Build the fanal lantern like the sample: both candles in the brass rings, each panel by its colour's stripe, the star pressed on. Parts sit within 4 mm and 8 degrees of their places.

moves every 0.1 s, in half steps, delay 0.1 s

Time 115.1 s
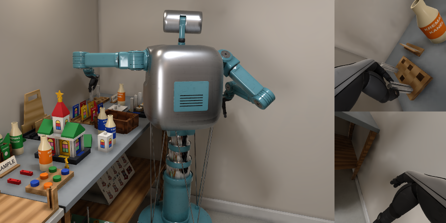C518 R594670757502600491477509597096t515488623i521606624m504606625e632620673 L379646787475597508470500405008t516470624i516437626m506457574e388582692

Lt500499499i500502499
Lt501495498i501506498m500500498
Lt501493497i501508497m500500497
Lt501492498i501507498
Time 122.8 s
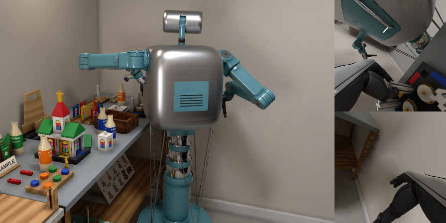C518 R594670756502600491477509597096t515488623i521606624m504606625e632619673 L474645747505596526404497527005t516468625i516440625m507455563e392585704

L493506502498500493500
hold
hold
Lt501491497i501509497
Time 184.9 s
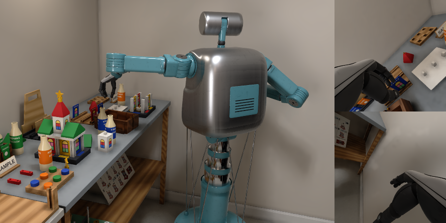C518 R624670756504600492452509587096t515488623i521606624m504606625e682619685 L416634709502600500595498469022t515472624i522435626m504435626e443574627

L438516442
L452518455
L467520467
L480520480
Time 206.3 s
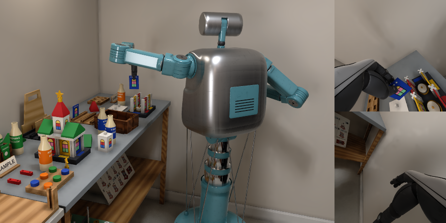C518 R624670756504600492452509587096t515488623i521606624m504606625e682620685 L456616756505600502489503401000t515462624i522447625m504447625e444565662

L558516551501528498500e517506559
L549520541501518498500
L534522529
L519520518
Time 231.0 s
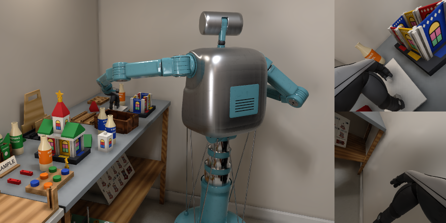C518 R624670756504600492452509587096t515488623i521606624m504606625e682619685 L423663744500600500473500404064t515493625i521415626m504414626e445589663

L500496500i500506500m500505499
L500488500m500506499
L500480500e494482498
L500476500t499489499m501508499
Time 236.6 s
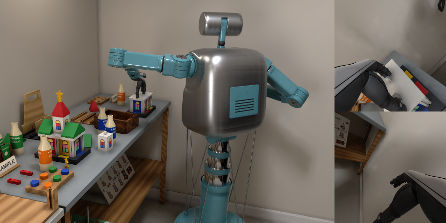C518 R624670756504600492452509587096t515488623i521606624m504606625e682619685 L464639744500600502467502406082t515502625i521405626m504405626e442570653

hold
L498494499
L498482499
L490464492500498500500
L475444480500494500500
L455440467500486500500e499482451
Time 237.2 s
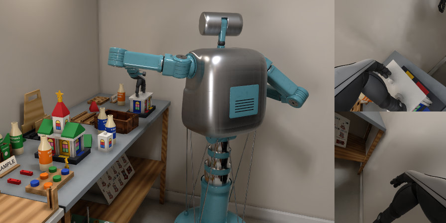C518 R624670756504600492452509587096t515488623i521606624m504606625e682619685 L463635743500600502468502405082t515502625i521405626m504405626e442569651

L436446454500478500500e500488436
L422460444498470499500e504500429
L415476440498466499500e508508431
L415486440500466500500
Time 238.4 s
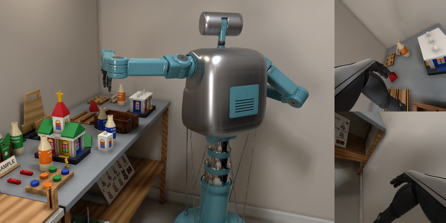C518 R624670756504600492452509587096t515488623i521606624m504606625e682619685 L417621707500600501539501408082t515502625i521405626m504405626e448576614

L455500429499464502500
L462500427500464500500
L469500425500464500500e527530461
L474500425498462499500
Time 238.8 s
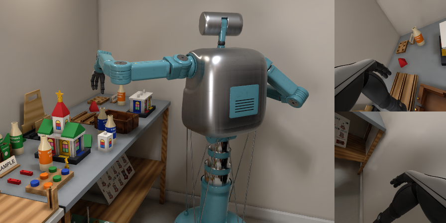C518 R624670756504600492452509587096t515488623i521606624m504606625e682619685 L408621693500600501559501419082t515502625i521405626m504405626e451579607

L479500422498464499500
L485500418498464499500
L490500416500464500500
L494500415499464502500e539530461
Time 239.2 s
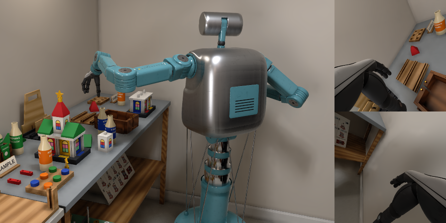C518 R624670756504600492452509587096t515488623i521606624m504606625e682619685 L403621674500600501581500441082t515502625i521405626m504405626e460586596

L499500415498464499500e541532464
L503502414498462499500
L506506411498464499500
L510510408500464500500
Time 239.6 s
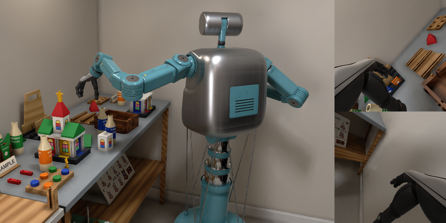C518 R624670756504600492452509587096t515488623i521606624m504606625e682619685 L403621658500600500593500462082t515502625i521405626m504405626e466591590

L508516405500464500500e552524468
L508528405498464499500e553526472
L507542409498464499500e554526475
L506558417500466500500e552524478
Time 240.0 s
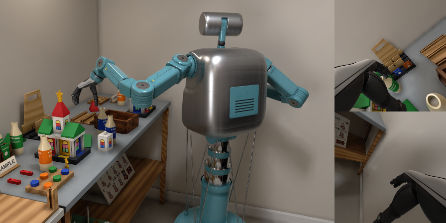C518 R624670756504600492452509587096t515488623i521606624m504606625e682619685 L405626635500600500600500492082t515502625i521405626m504405626e480597581

L506574430500470500500e546524485
L506580449498476499500e535522491
L503574469498482499500e522520497
L501560485500490500500e512518502
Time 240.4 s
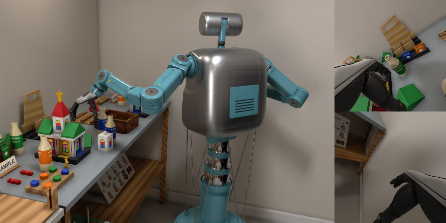C518 R624670756504600492452509587096t515488623i521606624m504606625e682619685 L406642622500600500599500512082t515502625i521405626m504405626e488602579

L500546494e506506500
L501532498e501492496
L501520498e498484495
L500512500e497488497
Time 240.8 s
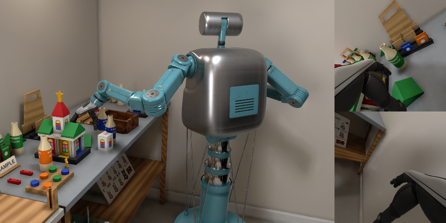C518 R624670756504600492452509587096t515488623i521606624m504606625e682619685 L406651620500600500599500515082t515502625i521405626m504405626e489602579

hold
hold
hold
L502512501t500497500i500504500m500504500e498496499
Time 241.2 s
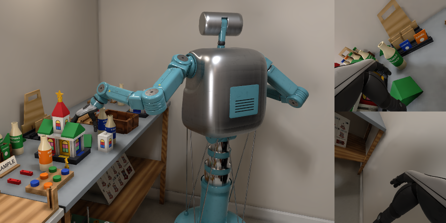C518 R624670756504600492452509587096t515488623i521606624m504606625e682619685 L406652620500600500599500515082t515502625i521405626m504405626e488601579

L502524501e497488497
L501534498t500497500e497488497
L501536498500498500500t500499500i501500500m500500499e496496501
L502532501t500495500i500503500m500502499
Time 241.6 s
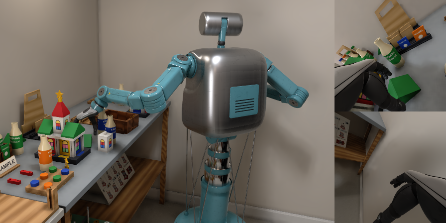C518 R624670756504600492452509587096t515488623i521606624m504606625e682619685 L406657620500600500599500515075t515498625i521408626m504408626e488599578

L499520502t500501500i500499500m499500500
L500510500t500497500i500502500m500502500
Lt500501500i500499500m500500501
hold
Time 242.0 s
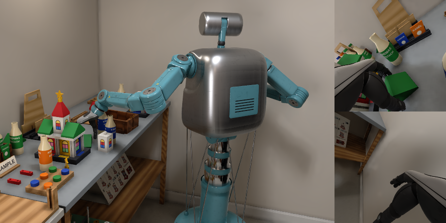C518 R624670756504600492452509587096t515488623i521606624m504606625e682619685 L406661620500600500599500516073t516497625i521409626m504409626e487600579

hold
Lt500497500i500504500m500505500
Li500504500
Li500504500
Lt500497500i500504500m500505500
Li500504500m500505500
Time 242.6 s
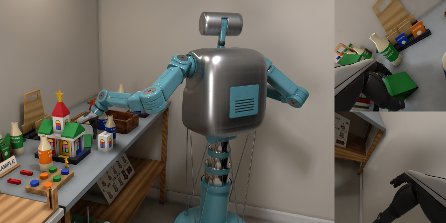C518 R624670756504600492452509587096t515488623i521606624m504606625e682619685 L406661620500600500599500516066t516494625i521413626m504414626e487600579

Lt500497500i500504500m500505500
Li500504500m500506500
Lt500497500i500504500m500506500
Lt500497500i500505500m500506500
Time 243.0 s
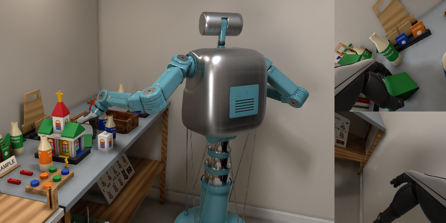C518 R624670756504600492452509587096t515488623i521606624m504606625e682619685 L406661620500600500599500516058t516492625i521418626m504420626e487600579

Lt499502500i500505500m500500499
Li500505500
Lt499500499i500501499m500502499
Lt500492499i500503499m500504499
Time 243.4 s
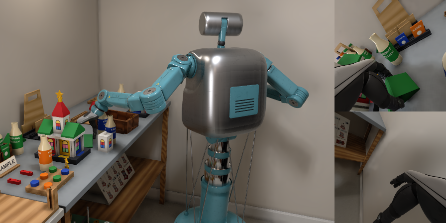C518 R624670756504600492452509587096t515488623i521606624m504606625e682619685 L406661620500600500599500516057t515494625i521423626m504421625e487600579

Lt501485499i500506499m500506499
Lt502482499i500509499m500506499
Lt501484499
L500496500t501483499i500511499m500508499
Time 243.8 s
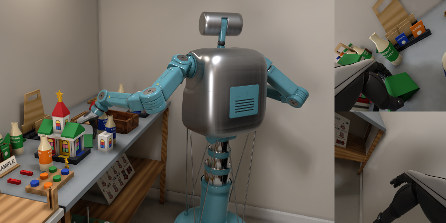C518 R624670756504600492452509587096t515488623i521606624m504606625e682619685 L406661620500600500599500516053t516491624i521423625m504423625e487600579

L500490500
L500486500
L500482500
L500484500
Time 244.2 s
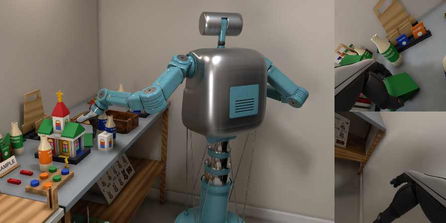C518 R624670756504600492452509587096t515488623i521606624m504606625e682619685 L407659620500600500599500516053t516491624i521423625m504423625e487599578

hold
hold
hold
L500486500
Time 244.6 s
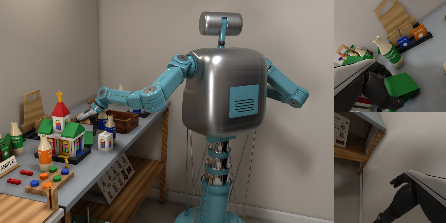C518 R624670756504600492452509587096t515488623i521606624m504606625e682619685 L406657620500600500599500516053t516491624i521423625m504423625e487598578

L499468502
L501440504500506500500e502484494
L499418508500510500500e500478494
L500402519500516500500e493474495
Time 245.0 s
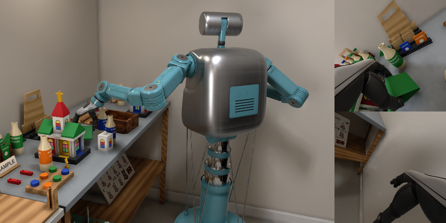C518 R624670756504600492452509587096t515488623i521606624m504606625e682619685 L406648621500600500599500513053t516491624i521423625m504423625e488596577

L500396530500522500500e485472499
L499398544500528500500e475474506
L499406557500530500500e464472511
L498418571500530500500e453476519
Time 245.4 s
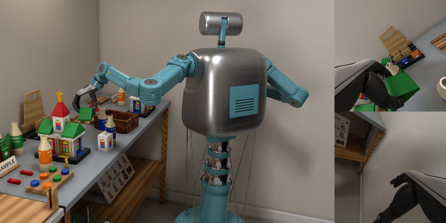C518 R624670756504600492452509587096t515488623i521606624m504606625e682619685 L406626628500600500600500496053t516491624i521423625m504423625e485591577

L497430586500532500500e443478528
L497446597500534500500e438478535
L498460601500536500500e435480545
L498474607500536500500e439484546
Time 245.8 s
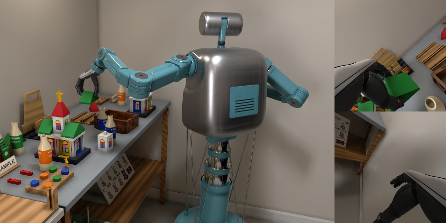C518 R624670756504600492452509587096t515488623i521606624m504606625e682619685 L406613647500600500596500472053t516491624i521423625m504423625e473586583

L499484610500536500500e439480550
L501492611500538500500e445478553
L501498609500538500500e448478556
L506500606500538500500e452478557
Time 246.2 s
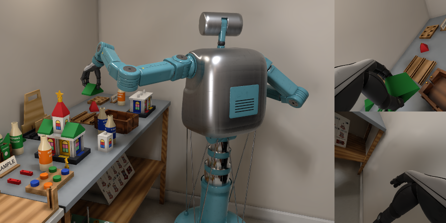C518 R624670756504600492452509587096t515488623i521606624m504606625e682619685 L406610674500600499583500444053t516491624i521423625m504423625e458580597

L511500606502538501500e458480559
L516500603502538501500
L521500601500538500500
L527500601500538500500
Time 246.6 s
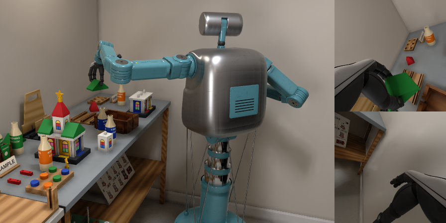C518 R624670756504600492452509587096t515488623i521606624m504606625e682619685 L410610696500600499563499423053t516491624i521423625m504423625e449576610

L534500599502538501500
L543500598502538501500
L548498596502538501500
L556498592502538501500e482484568
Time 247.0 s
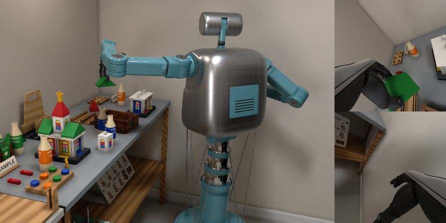C518 R624670756504600492452509587096t515488623i521606624m504606625e682619685 L417610714499600500542500409053t516491624i521423625m504423625e445573621

L564500589500538500500e486482567
L571500585500538500500t502482499m500508498e490484569
L575500582502536501500e494488570
L581500576502534501500e497490567
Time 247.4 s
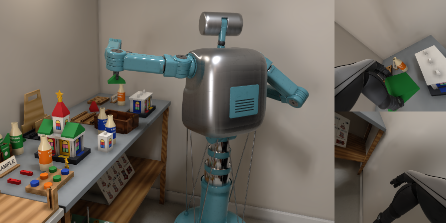C518 R624670756504600492452509587096t515488623i521606624m504606625e682619685 L431610733499600500515500401053t516491625i521423625m504424625e442570636

L584502573500534500500
L585506571500532500500
L585510571500530500500
L585518571502528501500
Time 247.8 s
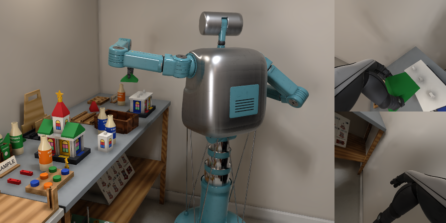C518 R624670756504600492452509587096t515488623i521606624m504606625e682619685 L449610749499600500491500400053t517491625i521423625m504424625e442568652

L582528568502526501500e515504576
L569538557501522498500e517504566
L554544545501516498500t500483498e515512552
L534546529502508501500
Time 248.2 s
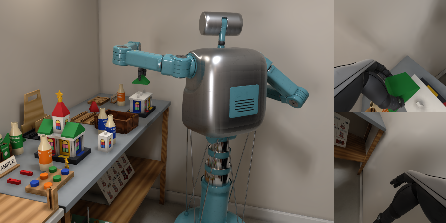C518 R624670756504600492452509587096t515488623i521606624m504606625e682619685 L465617762499600500473500404053t517491625i521423625m504424625e445569667

L520544516
L506532506500500500500
L502520501
L500508500
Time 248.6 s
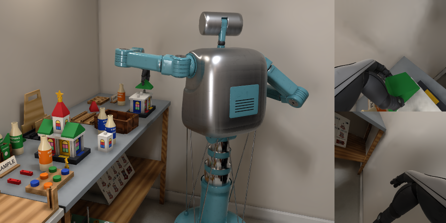C518 R624670756504600492452509587096t515488623i521606624m504606625e682619685 L469625765499600500471500404053t517491624i521424625m504424625e447573672

hold
hold
L498500499500502500500t499482499
L499502497502504501500
L499506497
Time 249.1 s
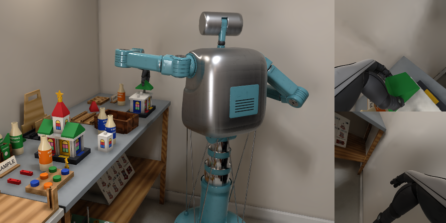C518 R624670756504600492452509587096t515488623i521606624m504606625e682619685 L469626765499600501471500404053t517491624i521424625m504424625e447573672

L500506500
L500506500
L500506500
L500506500
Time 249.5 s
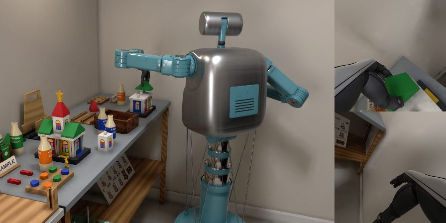C518 R624670756504600492452509587096t515488623i521606624m504606625e682619685 L469627765498600501469501405053t516492625i521424625m504424625e446574672

L500508500
L500510500
L500510500
L500510500
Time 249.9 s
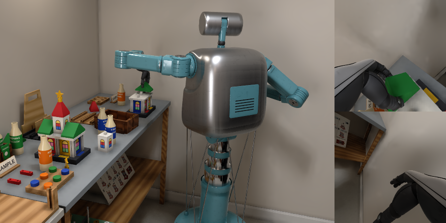C518 R624670756504600492452509587096t515488623i521606624m504606625e682619685 L469629765499600501469501405053t516492625i521424625m504424625e446575672

L500512500
L500512500
L500510500
L500510500
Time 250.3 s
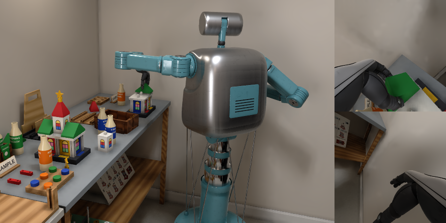C518 R624670756504600492452509587096t515488623i521606624m504606625e682619685 L469631765499600501469501405053t516492625i521424625m504424625e446576672

L500510500
L500508500
hold
hold
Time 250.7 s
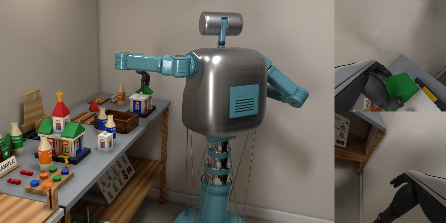C518 R624670756504600492452509587096t515488623i521606624m504606625e682619685 L469633765498600501469501405053t516492625i521424625m504424625e446577672

Lt500491500i499505500m500504499
L500502500t501500500i500501500m500501500
Lt500501500i500499500m500499500
Lt500501500i500498500m500498500
L500502500t500501500i500497500m500497500
Lt500502500i500497500m500497500
Lt500507500i500489500m500489500
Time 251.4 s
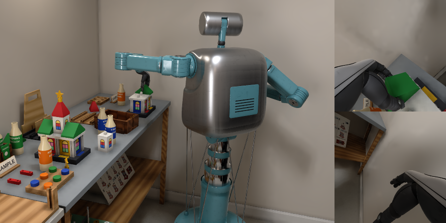C518 R624670756504600492452509587096t515488623i521606624m504606625e682619685 L469633765498600501469501405058t516494625i521421626m504421626e447577672

Li500489500m500489500
Lt500503500
Lt500499500
Lt500497500
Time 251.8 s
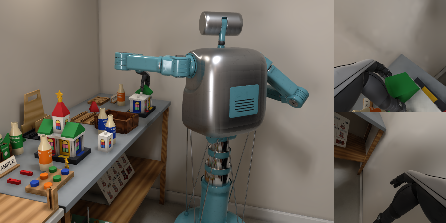C518 R624670756504600492452509587096t515488623i521606624m504606625e682619685 L469633765499600501469501405074t516499625i521410626m504410626e447577672

hold
L500492500
L500482500
L497462497500498500500
L490440492500494500500
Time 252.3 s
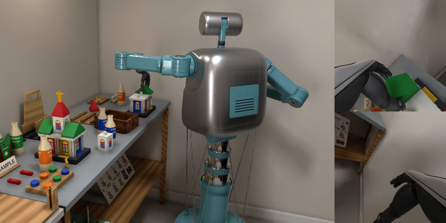C518 R624670756504600492452509587096t515488623i521606624m504606625e682619685 L469632765499600501469501405073t516497625i521410626m504410626e446576672

L474432478501486498500e490466469
L452440457501476498500e485468448
L434458440503470499500e481482427
L428476434503466499500e483494422
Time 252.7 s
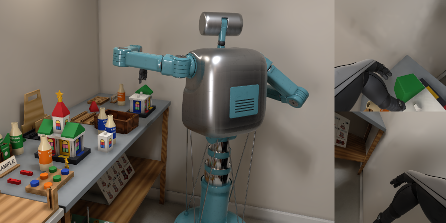C518 R624670756504600492452509587096t515488623i521606624m504606625e682619685 L462618759499600502482502402073t516497625i521410626m504410625e443570661

L427488436503464499500e488498421
L431494439502464501500
L435498438502464501500
L439502438500464500500
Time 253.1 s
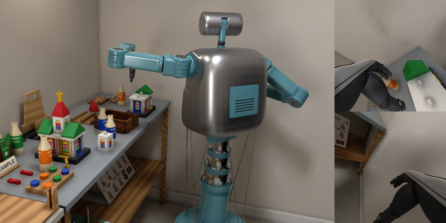C518 R624670756504600492452509587096t515488623i521606624m504606625e682619685 L448615747499600504505504400073t516497625i521410626m504410625e441570649

L444500437502464501500
L450500438502464501500
L453500434502464501500
L456500433502464501500
